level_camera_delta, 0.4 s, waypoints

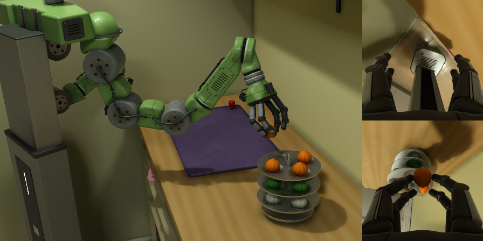R 242 595 1331, 30 88 -37, 78 0 63, 35, tips 18 -25 146, 18 26 147, -18 21 145, -18 -21 146. L -303 762 1958, 0 100 0, 83 0 -56, 126, tips 18 74 147, 18 -74 147, -18 -74 147, -18 74 147. Base. Camera 1663, -2 38 92, 100 6 0

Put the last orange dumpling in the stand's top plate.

R514494434499509499485t500504499i500496499m500500500r500499500 L500500500500500500500 B500500500
